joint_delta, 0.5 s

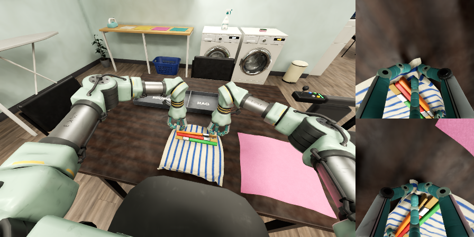R joints 79 19 -83 75 -136 109 20, 575 -96 15, 0 0 -100, -100 -1 0, 17, tips 0 -13 147, 13 8 146, -19 10 147. L joints 90 21 -104 76 -113 90 29, 576 114 15, 0 0 -100, 100 1 0, 24, tips 0 17 147, 16 -9 146, -22 -12 147. Torso joints 243. Base. Camera 105 17 538, 70 14 -70, 20 -98 0

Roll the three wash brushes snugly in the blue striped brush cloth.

R498500498498498498500490t500509500i494496500m499501500 L498497497496499500498488t500488499i494504500m500500500 B500500500
